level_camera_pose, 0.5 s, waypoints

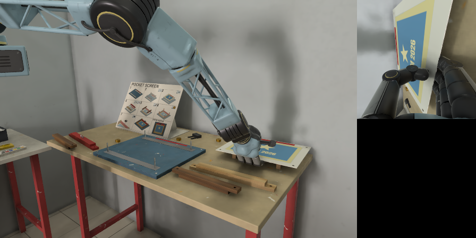R 301 384 963, 49 57 66, -34 82 -46, 0, tips 0 14 145, 30 24 181, 0 25 181, -30 24 181. Camera 433, -1 25 97, 100 2 0
R575596491549557566466582454000t500500500i500500500m500500500r500500500

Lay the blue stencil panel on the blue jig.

R573584491549558566466582454000t500503498i500495499m500497499r500496499
